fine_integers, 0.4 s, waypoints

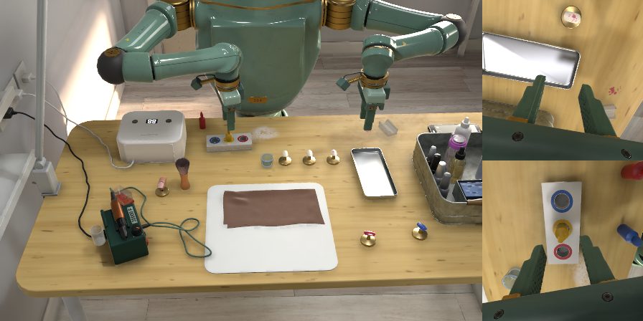R 352 -85 843, 0 0 -100, -96 -29 0, 42. L 419 294 894, -1 0 -100, -100 -4 1, 42. Base. Camera 1576 -7 1753, -75 -3 -66, -2 100 -2
35250,-8517,84269,25226,-18687,-9,4246,41901,29440,89387,22570,-21739,-55,4180,0,0,0

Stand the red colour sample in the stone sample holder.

35302,-8563,84339,25271,-18703,-7,4246,41931,29477,89406,22556,-21719,2,4180,-1923,-101,-721
